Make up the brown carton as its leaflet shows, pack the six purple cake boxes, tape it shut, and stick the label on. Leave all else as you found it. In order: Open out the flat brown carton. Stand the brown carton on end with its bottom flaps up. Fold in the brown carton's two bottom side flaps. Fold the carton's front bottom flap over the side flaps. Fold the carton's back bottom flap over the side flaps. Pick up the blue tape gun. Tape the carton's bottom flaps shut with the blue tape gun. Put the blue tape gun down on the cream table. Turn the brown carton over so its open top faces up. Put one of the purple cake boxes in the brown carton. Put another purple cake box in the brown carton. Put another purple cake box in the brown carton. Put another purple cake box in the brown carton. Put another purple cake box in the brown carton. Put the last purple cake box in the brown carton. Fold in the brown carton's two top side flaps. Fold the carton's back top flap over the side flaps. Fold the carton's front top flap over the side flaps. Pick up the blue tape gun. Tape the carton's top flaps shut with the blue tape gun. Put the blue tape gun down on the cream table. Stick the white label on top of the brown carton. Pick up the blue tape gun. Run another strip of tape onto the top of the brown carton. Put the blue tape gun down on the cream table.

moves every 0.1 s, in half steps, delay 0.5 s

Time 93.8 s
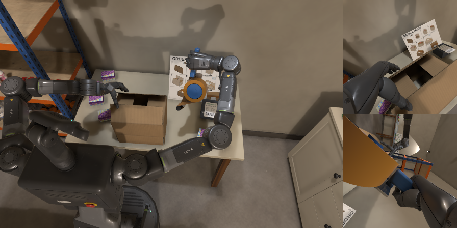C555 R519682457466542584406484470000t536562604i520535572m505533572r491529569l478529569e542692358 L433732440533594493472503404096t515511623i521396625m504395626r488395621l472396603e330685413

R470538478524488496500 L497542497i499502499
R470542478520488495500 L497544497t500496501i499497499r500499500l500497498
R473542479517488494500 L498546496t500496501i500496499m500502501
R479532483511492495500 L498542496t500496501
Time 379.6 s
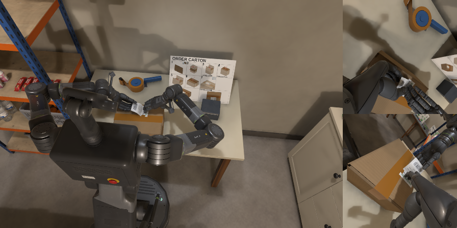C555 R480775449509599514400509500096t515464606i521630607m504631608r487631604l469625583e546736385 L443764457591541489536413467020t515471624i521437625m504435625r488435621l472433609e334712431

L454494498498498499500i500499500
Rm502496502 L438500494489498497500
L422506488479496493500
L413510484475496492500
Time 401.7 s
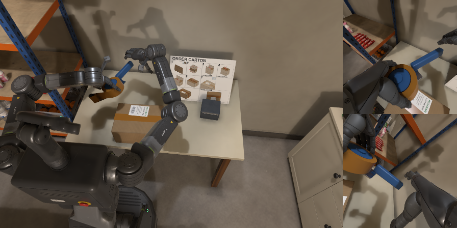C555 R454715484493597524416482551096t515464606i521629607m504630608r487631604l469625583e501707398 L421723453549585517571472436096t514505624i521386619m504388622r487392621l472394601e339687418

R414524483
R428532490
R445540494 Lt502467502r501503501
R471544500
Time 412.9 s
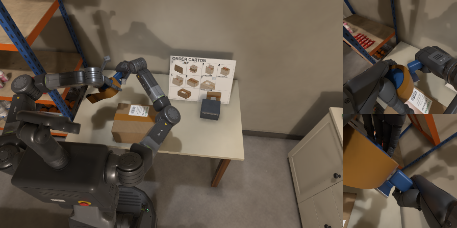C555 R430736483494596526415481549000t536561604i520535572m505533571r491530570l478529570e494719399 L421723453549586518571473436096t517523617i521380615m504384620r488380614l471385594e339687418

R605460468520482499500 L514546478508554508500i500502502m500499500r500501501l500499499
R625452461522478499500 L520562473509562510500i500502501
R626450459524476499500i501510481 L520562473509564510500
R620452460524476499500 L520560473513562511500r500501500l500499499
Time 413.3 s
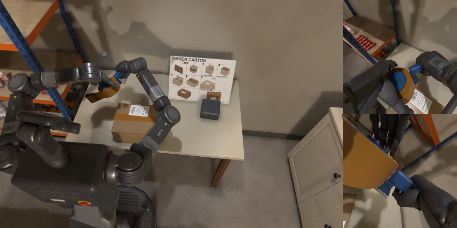C555 R430735483493597525415481550000t536561604i520535572m506533571r491530570l478529570e494719399 L418715453549585517571472435096t516523617i521382617m504383619r488381615l472386596e337683417

R621454462524476499500 L519562473517562511500
R619454465524478499500m499512485 L518560471519560510500
R623454464524480499500 L516562472521560510500
R621456462524480499500 L518560471523558509500
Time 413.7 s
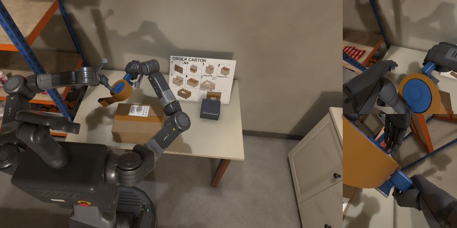C555 R448729479492592538410476537000t536561604i519535572m506533571r491529570l478529570e508720391 L420722449548588505547479414096t515523617i521383618m504384620r488382615l472387596e332687416

R623456462526480498500 L515552476520550506500
R621456462528482498500 L507526486511528504500
R621454462528482498500
R621456462526482498500
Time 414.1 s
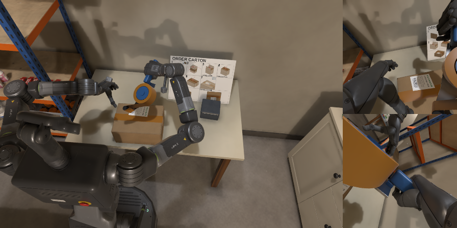C555 R476719471485581556405472514000t536561604i519535572m505533572r491529569l478529570e524719375 L425737443539592494500493400096t515523617i521384618m504384619r488383615l472388596e326696415

R602462469522486499500m500512485
R553478482512492499500
Ri501510482
hold
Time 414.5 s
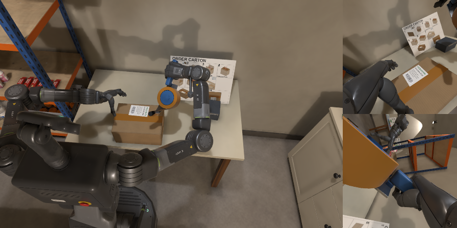C555 R502710464478567570404473495000t536561604i519535572m505533572r491529569l478529570e530717367 L428746439533594494472503404096t515523617i521384618m504384619r488383615l472388596e325699415

R495494497l500511475
R497494497496500499500
R499496496494500499500 L499498496
R499496496
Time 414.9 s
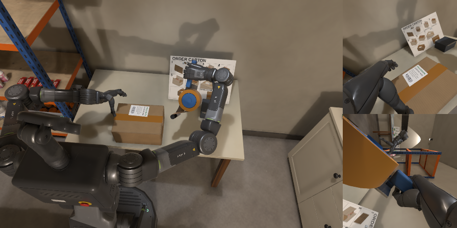C555 R519704460471556578405475483000t536561604i519535572m506533572r491529569l478529570e531714366 L428746439533594494472503404096t515523617i521384618m504384619r488383615l472388596e325699415

Rr498510477
hold
hold
R482506484519490494500e499528486 L497522497t500495502i500503502m500505503r500504503l500510507
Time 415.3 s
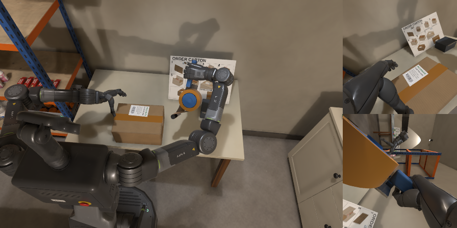C555 R518704460472557577405475483000t536561604i520535572m506533572r491529569l478530570e531714366 L428746439533594494472503404096t515523617i521384618m504384619r488383615l472388596e325699415

R467516471543478490500 L499544496t500490506i500508506m500510506r500510506l500511507
R459528464553472490500 L499554496t500489506i500510506m500512505r500512506
R457532463555472490500 L500550498i500512505m500510503r500511503
R453552464553472490500 L498548498t500494502m500505501r500504501l499499500
R451568464547476491500l499511475 L498540498t500496501m500503500r500503500
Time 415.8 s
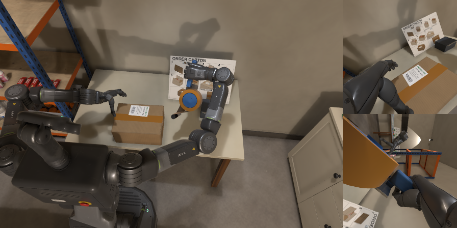C555 R518704460471556578405476482000t536561604i520535572m506533572r491529570l478530570e531716365 L428746439533594494472503404096t515523617i521384618m504384620r488383615l472388597e325700415

R452578468536480494500 L496534499
R459576474523486495500 L497530497t500498501i500495499m499500500l500502501
R465572483513492495500 L498528498t500499500i500496499m499500500
R469564491505496497500e477538489 L498526498
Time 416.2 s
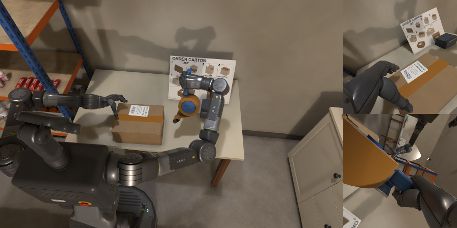C555 R510710453459525588409495459000t536561604i520535572m506533572r491529569l478529570e530729356 L428757439533594494472503404096t515512623i521399626m504397625r488396621l473399603e326707414

R472562496e476534495 L498526498
R473560500498498498500e480528494 L498528498m501500500
R475558499e484520493 L498528498
R477556499e484520493 L497526497
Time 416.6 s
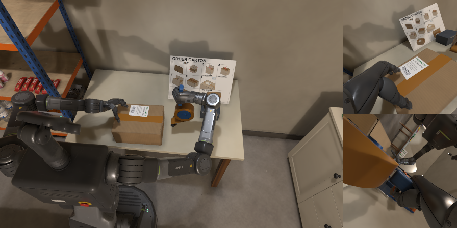C555 R502724448449506586415509449000t536561604i520535572m506533572r491529569l478529570e527739350 L428764439533594494472503404093t515508624i521402626m504399625r488398621l472398604e326710414

R485532499e491510496 L497518497
Re500502498
Ri501510483 Lt499497501m499502500l500499499
R500498500 Lt499491502i500503501m500503500l501500500
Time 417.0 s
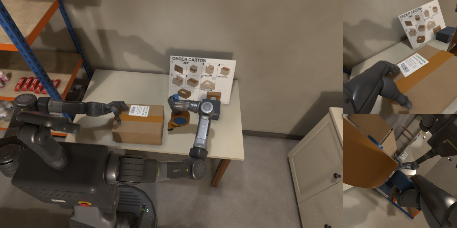C555 R496738447447503585416512447000t536561604i520535572m506533572r491529569l478529570e522747348 L428770439533594494472503404094t515507624i521399626m504398625r488398621l472399604e326714413

R496498501499500496500m499512486
R488506501
R478514501l500511475 Lt500493501
R473514500 Li500499500l499500500
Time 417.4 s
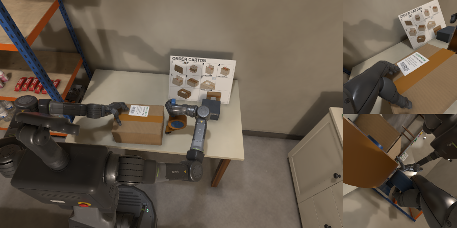C555 R493746447447503585416512447000t536561604i520535572m506533572r491529569l478529570e520750347 L428772439533594495472505404094t516508624i521399626m505398625r489398621l472399604e327716413

R473506500 Lt500495501
R476500501 Lt499496501m499501500
R478498503 Lt499497501i500498500
R484498502498502500500 Lt499498500i500497499m499500500
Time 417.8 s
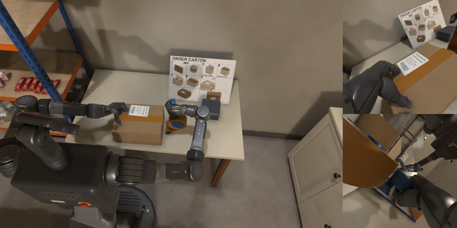C555 R492747447447503585416513447000t536561604i520535572m505533572r491529569l478529570e520750347 L428772439533594495472505404091t515506625i521401626m505399625r489397621l473399604e327716413

Rt498504498
R492496502t498504497 Lt500499500
Rt498505497
R494494501t498504498
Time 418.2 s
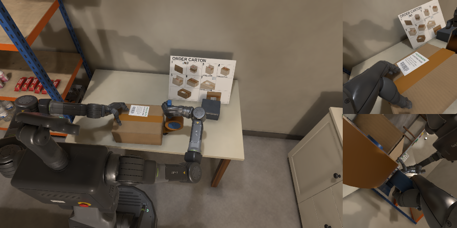C555 R487749447447504585416514447000t536561604i520535572m505533572r491529569l478529570e518752346 L428772439533594495472505404091t515507625i521401626m504400625r489397621l472399604e327716413

R496486501
R496478501
R495472503t499503498r497510477l499511475
R494472501
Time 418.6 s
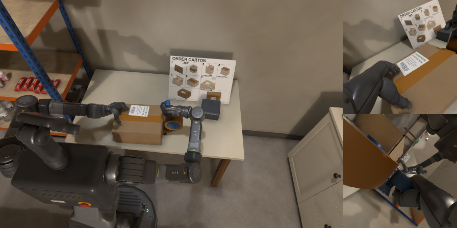C555 R486749447448505585416515448000t536562604i520535572m505533572r491529569l478530570e518752346 L428772439533594495472505404093t515508624i521399625m504400625r488398621l472399604e327716413

R494472501 Lt500499500
R496474501t499503499
R496472501
R496474501
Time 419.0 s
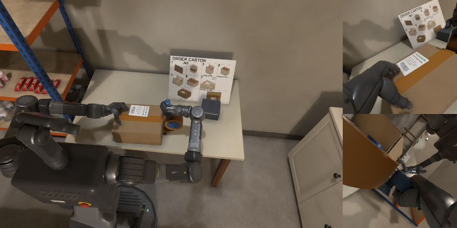C555 R486747447448505585416515447000t535562604i520535572m505533572r491529569l478529570e519751346 L428772439533594495472505404093t515508624i521398625m504400625r489398621l472399604e327716413

R494482501m500512485 Lm500499501
R495490503
hold
Lm500499500
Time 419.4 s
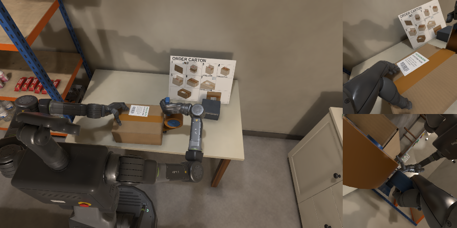C555 R486743447448505585416515447000t536562603i520535572m505533572r491529569l478529570e520750346 L428772439533594495472505404094t515508624i521398625m504400625r489398621l472399604e327716413

R500496500
R516494500
R537494500
R553494498
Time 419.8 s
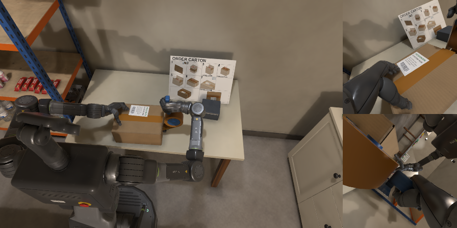C555 R486740447448505585416515447000t536561604i520535572m506533572r491529569l478529570e521749347 L428772439533594496472505404094t515508624i521398625m504400625r489398621l472399604e326716413

R560494495
R569492495r498510477l500511475
R575490495
R581488496
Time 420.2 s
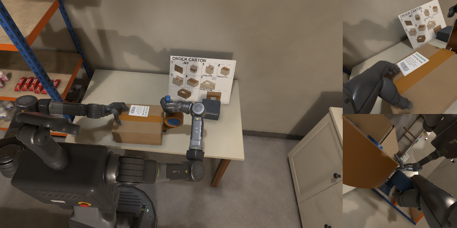C555 R487740447447505585416514447000t536561604i520535572m506533572r491529569l478529569e521748347 L428772439533594496472505404094t516508624i521398625m504400625r489398621l472399604e326716413

R579488494
R551490497
hold
hold
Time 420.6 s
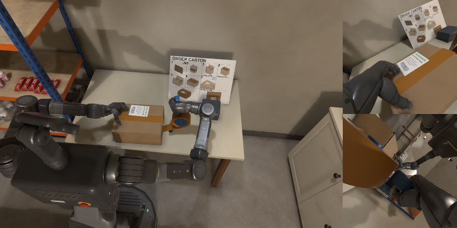C555 R502739446448503585416512448000t536561604i520535572m506533572r491529569l478529569e525744348 L428772439533594495472505404094t516508624i521398625m504400625r489398621l472399604e327716413

hold
hold
Rl499511475
R498498502
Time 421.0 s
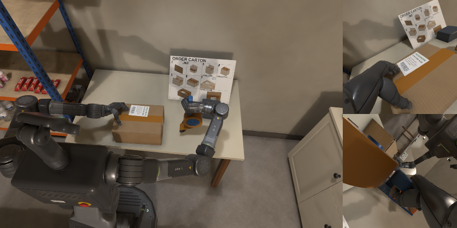C555 R515737445448503585416512448000t536561604i520535572m506533572r491529569l478529569e527739350 L428772439533594496472505404094t516508624i521398625m504400625r489398621l472399604e326716413

R497500503
R497498503
R498498500500500498500
R498496500
hold
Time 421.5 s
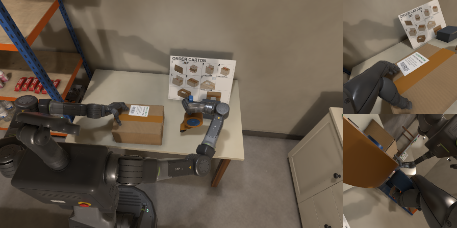C555 R515737445448503585415512448000t536561604i520535572m506533572r491529569l478529569e527739351 L428772439533594496472505404094t516508624i521398625m504400625r489398621l472399604e326716413

R497470505492502500500 L497504497
R496422511482506502500e510476510 L497484497
R495386515476512501500e520458514 L496462499
R493372516470514503500 L496446499t500501500
R497384521460518505500 L495436495
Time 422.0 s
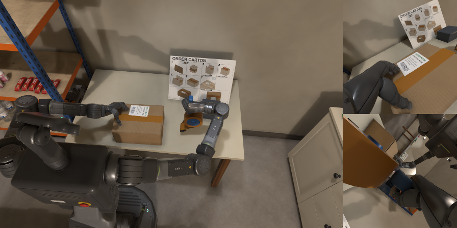C555 R515737445448503585415513448000t536561604i520535572m506533572r491529569l478529569e527739351 L428772439533594496472505404094t516508624i521398625m504400625r489398621l472399604e327716413

R503412530446526508500 L495428497
R509436541435532511500 L498418498
R513456546431532512500 L498414498
R509470539445526508500 L500430498500502500500
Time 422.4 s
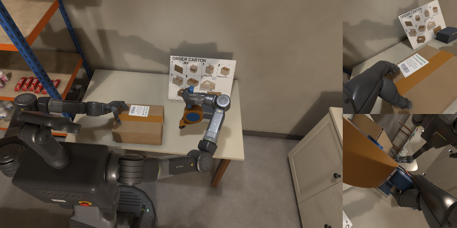C555 R515722449453513587412504452000t536561604i520535572m506533572r491529569l478529569e529735353 L428767439533594494472503404093t515507624i521398625m504399625r488398621l472399604e326713413

R502484518 L498464498
R498494500492504500500 L497492497
Rm499512485
hold
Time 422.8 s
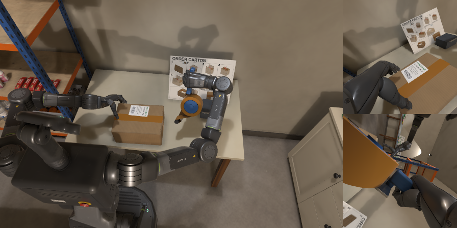C555 R518706457468549581405480475000t536561604i520535572m506533572r491529569l478529569e532717363 L428750439533594494472503404094t515508624i521398625m504399625r488398621l472399604e325702415

R474496504492504500500l500511475 L496478493500498498500t500504499i500496499m500495500r500495500l500496498
R437494520480508502500 L496444484500496498500t500510496i500490496m500489497r500489497l500493495
R407492533470512505500 L492414473495486497500t500514493i500486492m500485493r500485493l501490493
R398490538468514505500 L489402461490468494500t500516491i500485491m500485491r500490494l500488490
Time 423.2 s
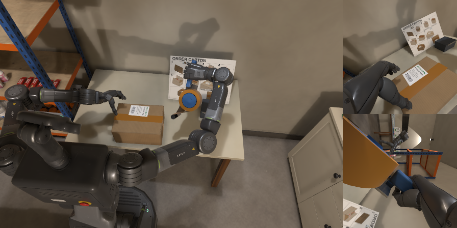C555 R518705460472558577404476484000t536561604i520535572m506533572r491529569l478529569e531714366 L428746439533594493472503404094t515508624i521398625m504399625r488398621l472399604e325700415

R397494536470514505500 L489394453488452491500t498511493i500489492m500490493r500492494e530432504
R403496532472512504500 L490394449487444489500t499506496r500494496
R405502532472512504500 L490398457485440489500m500498499l499494495
R407510531474512504500 L484410477483438489500l499496497
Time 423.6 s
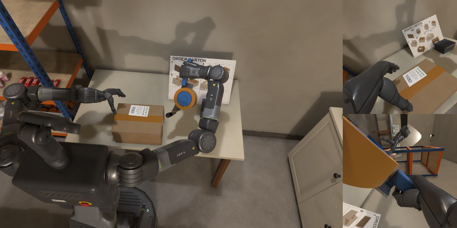C555 R508705464475565571404473491000t536561604i520535572m505533572r491529569l478529569e529714369 L427736436534594494476502403096t516517621i521390622m504389622r488388618l473394601e324695415

R410522527476510503500 L478436511483440489500l499496497
R411530524480508502500 L473468551485446489500
R415534523482508504500e462516531 L469494579488452491500
R417538521482508504500l499511475 L467506590490456492500
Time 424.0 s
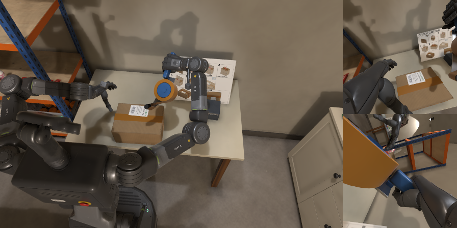C555 R490705471478576561405469504000t536561604i520535572m505533572r491529569l478529569e525713376 L426717428542591499509495401096t514528614i521379614m504379615r488379613l473386595e329684415

R416540519482506504500 L469508589490458492500
R420540518482506502500 L470508587490460492500
R420540518482506502500 L476506565494470493500
R418538519482508504500 L487502532499484496500
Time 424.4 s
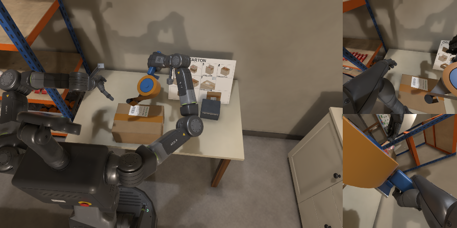C555 R470712477481584550406469517000t536561604i520535572m505533572r491529569l478529569e516714386 L421706436548587509550481416096t514528614i521379614m504378615r488378612l472383592e334676415

R416538519484508504500
R418538519484508502500m500512485
R418538519482506502500
R420538520482506504500 L497498497
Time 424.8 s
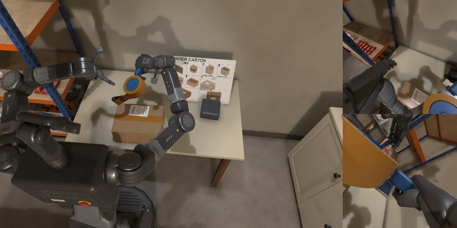C555 R453722482481589541408469525000t536561604i520535572m505533572r491529569l478529569e507716392 L416708455549586516570472434096t514528614i521379614m504378615r488378612l472383592e335678415

R436530515486506503500
R468512505
hold
R503494495
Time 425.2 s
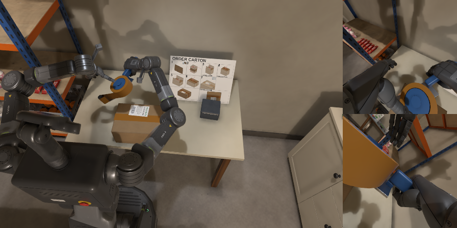C555 R436731486482593532410471533000t536561604i520535572m505533572r491529569l478529569e497718398 L415708456549585517571472435096t514528614i521379614m504378615r488378612l472383592e335678415

Rl500511475
hold
R499494496497500503500
R499494494
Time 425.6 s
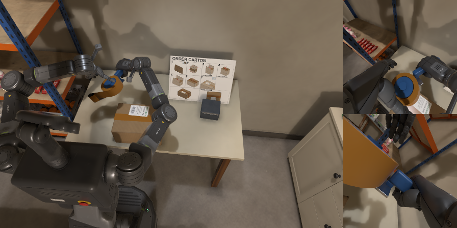C555 R427736489482594528411472536000t536561604i520535572m506533572r491529569l478529569e490718401 L415708456549585517571472435096t514528614i521379614m504378615r488378612l472383592e335678415

hold
hold
hold
L505516497t501495503i500504503m500505504r500505504l500503503
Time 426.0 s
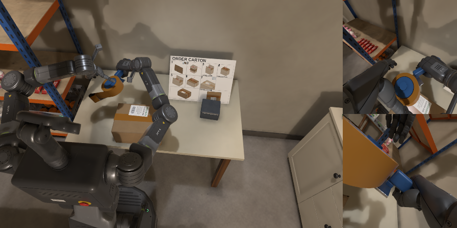C555 R428736489482594529411472536000t536561604i520535572m506533572r491529569l478529569e490718401 L415708456549585517571472435096t514528614i521379614m504378615r488378612l472383592e335678415

L514534497
L518544496i500504503
L516544496i500503502m500502501l500501501
L513544495t500499501i501500500
L513538495500500500500t500493503i500504502m500504501
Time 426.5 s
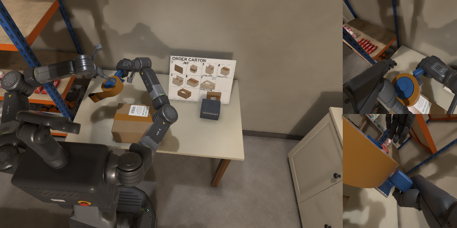C555 R428736488481594528411471536000t536561604i520535572m506533572r491529569l478529569e491719401 L415708456549585517571472435096t514528614i521379614m504378615r488378612l472383592e335678415

L509524494t499500500i500500501m500501500
Rl499511475 Lt500496501i500502501m500501500
Lt500503499i500499500m500498500
Ri501510482
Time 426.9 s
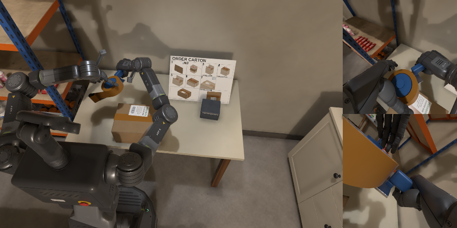C555 R428736488481594528411471536000t536561604i520535572m506533572r491529569l478529569e491719401 L418717455549585517571472435096t515523617i521383617m504383619r488383616l472386595e337682417

Lt500500501m500502502r500504502l500503502
Lt500496502m500505503r500506503l500505504
Lm500506503r500506503l500505503
R499494496 Lt500495503m500506503r500505503l500505503
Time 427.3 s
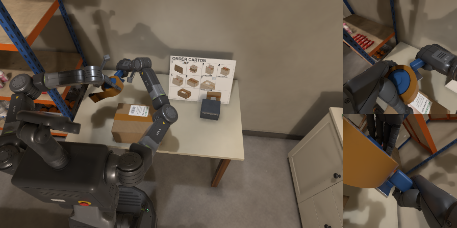C555 R428736488481594529411471536000t536561604i520535572m506533572r491529569l478529569e491719401 L420722455549585517571472435096t515520618i521384618m504384620r488383616l472386595e338685417

Rr497510477 Lm500505503r500504503l500504503
Lt500496502m500505502r500504502l500504503
Lt500493502i500505502m500502500l500503502
Lt501477504i500513505m500506500
Lt501462503i499520506m500511501
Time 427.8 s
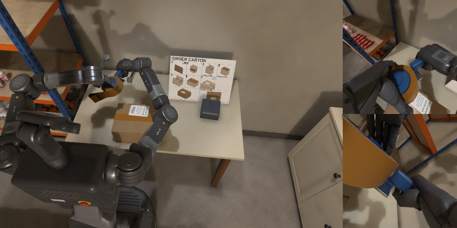C555 R428736488481594528411471536000t536561604i520535572m506533572r491529569l478529569e491719401 L420722455549585517571472435096t515518620i521384618m504389623r488389619l472392599e338685417

Rl500511475 Lt501460502i499521506m500514502
Lt500465501i499522505m500516501
Lm500517501r500501501
Rr498510477
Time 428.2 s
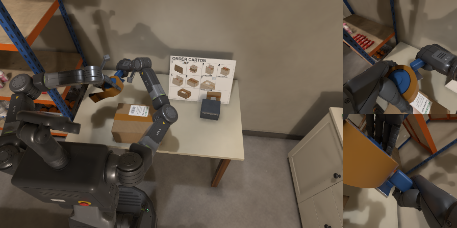C555 R428736488481594528411471536000t536561604i520535572m506533572r491529569l478529569e491719401 L420722455549585517571472435096t515514622i521386619m504391624r488393621l472396602e338685417

Li500519505
hold
R499496496500500500500i500503495m500503496r499506491l500505489 Lr500507501
Rt500496505i501504505m500504501r499506492
Rt497468520i502523534m500514520r499506506l501503494
Rt490432519i505563543m499544540r497526534l498512518 Lt501467501i499522507m500520502r500506502
Rt483419501i501585526m498584533r495570542l494548535
Rt483435485i499571499m499582513r496593523l487581519
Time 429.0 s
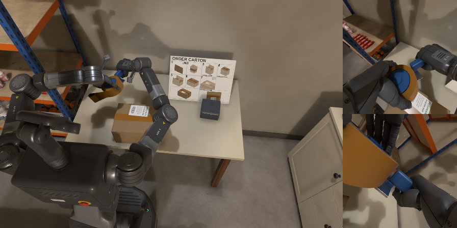C555 R428736488481594529412471537000t536561604i520535572m506533572r491529570l478529569e491719401 L420722455549585517571472435096t515506624i521388619m504390624r488393622l472396602e338685417

R499500496t489465483r500572498l495580493 L498494498
Rt499484489i499511494m500518493l503545482
Rt497494494i500503498m500505497r501510494l503516486
Rl502506493
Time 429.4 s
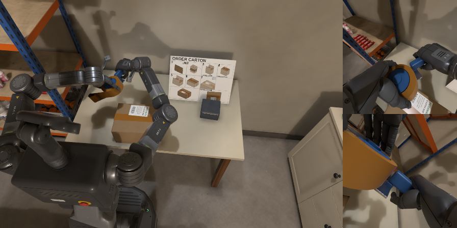C555 R428736488482594528411473537037t530515626i523576616m504560606r489544595l479537583e490718401 L420723455548586518571474435096t514506624i521386619m504389623r487392621l472396602e339685417

Rt499500498l501504495
Rt498500499 Li500524506r501507502
R503484493t499500499
R507460486
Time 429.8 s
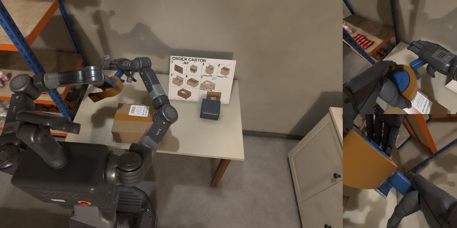C555 R428736488481594528411471536096t518464608i521629607m504629609r488628606l468621589e491718401 L420723455549586517571472435096t515506624i521386619m503389623r487393622l472396602e338685417

R510440481
R512434479 Lt500468500r501508502
R522434470499496504500 L493516514503508503500
R540430458498492511500 L479556544505522511500
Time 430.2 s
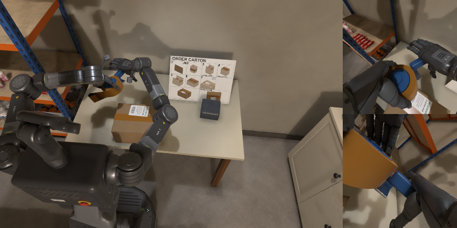C555 R428736488481594529411471536096t516464607i521630607m504630608r487631605l469625583e491719401 L420723455549585517571472435096t515506624i521386619m503389623r487393622l472396602e338685417

R561442443497488515500 L470586566507532515500t499469501i499523507r502508502
R580462427498486519500 L465596573508536517500
R594484415498484519500 L467596573510536516500
R599494410498484519500e568542431 L469594571510536516500
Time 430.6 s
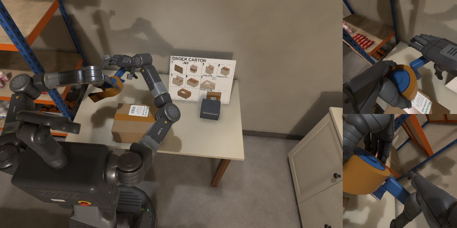C555 R430724484481594529411471536096t515464606i521630607m504630608r487631605l469625583e495713400 L420723455549585517571472435096t515505624i521387619m503389623r487393622l472396602e338686417

R598498408496484519500 L468594569510536516500
R595500411496484519500 L468590567510534516500t498469501i499525507m501521503
R597500410496486519500 L468594565510532516500
R595502411496486517500 L473592562509532514500
